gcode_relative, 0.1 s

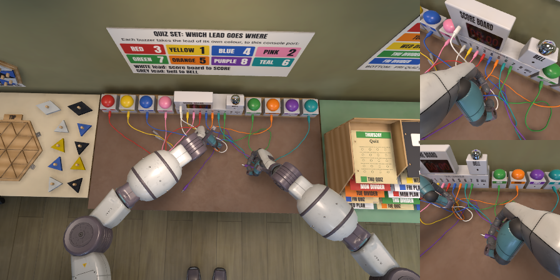R 761 -179 97, -23 50 -84, 90 -21 -38, 0, tips 24 43 133, 28 68 136, 9 56 78. L 877 -38 97, -7 -66 -75, -66 -53 53, 10, tips 24 -36 133, 26 -80 135, 9 -55 93. Base. Camera 627 -4 1236, 22 0 -98, 2 -100 1

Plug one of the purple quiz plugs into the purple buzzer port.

T1 G91 G1 X9.2 Y-13.6 Z0.6 A0.5 B1.2 C-3.9 S0.0
T2 G91 G1 X0.0 Y0.0 Z0.0 A0.0 B0.0 C0.0 S10.9
